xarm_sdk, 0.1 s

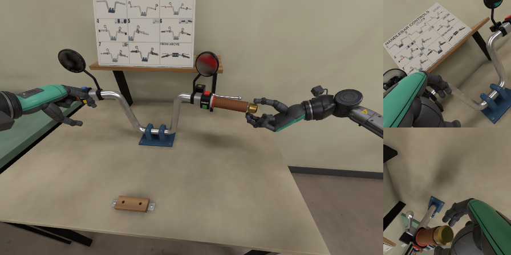R 554 -186 252, 29 94 16, 4 15 -99, 46, tips 15 16 124, 24 77 125, 6 77 125, -10 40 66, -21 39 60. L 475 351 277, 44 -16 -88, -83 30 -47, 51, tips 15 -14 125, 24 -79 126, 6 -80 125, -10 -40 66, -21 -40 60. Base. Head 3 34. Camera 142 4 525, 75 4 -66, 5 -100 -1
right.set_servo_cartesian([553.8, -185.8, 252.0, -80.9, 0.4, -17.1])
right.set_gripper_position(403)
right.move_thumb(15.1, 16.3, 124.3)
right.move_index(23.8, 76.6, 125.2)
right.move_middle(5.9, 77.2, 125.4)
right.move_ring(-9.6, 40.2, 65.9)
right.move_little(-21.3, 38.8, 59.8)
left.set_servo_cartesian([474.7, 351.0, 277.3, -151.8, -0.1, -110.0])
left.set_gripper_position(448)
left.move_thumb(15.1, -13.9, 124.5)
left.move_index(23.7, -79.1, 125.7)
left.move_middle(6.1, -79.8, 125.3)
left.move_ring(-10.2, -40.3, 65.8)
left.move_little(-21.1, -39.5, 59.6)
base.move(0.0, 0.0, 0.0)
head.move(2.9, 34.5)

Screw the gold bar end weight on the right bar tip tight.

right.set_servo_cartesian([553.7, -186.3, 253.5, -80.4, -27.6, -16.7])
right.set_gripper_position(402)
right.move_thumb(15.3, 16.2, 124.3)
right.move_index(23.8, 76.7, 125.2)
right.move_middle(5.9, 77.9, 125.4)
right.move_ring(-9.6, 40.3, 65.4)
right.move_little(-21.6, 38.7, 59.5)
left.set_servo_cartesian([474.5, 351.1, 277.2, -151.8, 0.0, -110.0])
left.set_gripper_position(447)
left.move_thumb(15.6, -14.1, 124.6)
left.move_index(23.7, -79.6, 125.7)
left.move_middle(5.9, -80.6, 125.2)
left.move_ring(-10.3, -40.4, 65.8)
left.move_little(-20.7, -39.5, 59.7)
